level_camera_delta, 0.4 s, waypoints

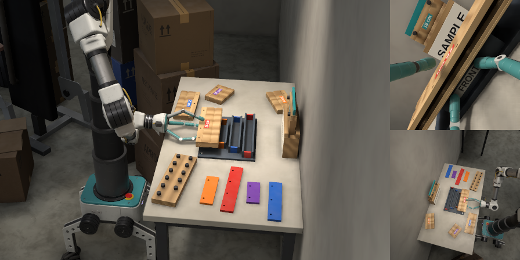R 27 1333 1947, 99 5 -10, -5 100 1, 60, tips 0 -36 200, 32 18 199, -31 18 199. Base. Camera 1381, 0 57 82, 100 0 0

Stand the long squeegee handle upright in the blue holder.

R507502498500501499501t500500500i500500500m499500500 B500500500
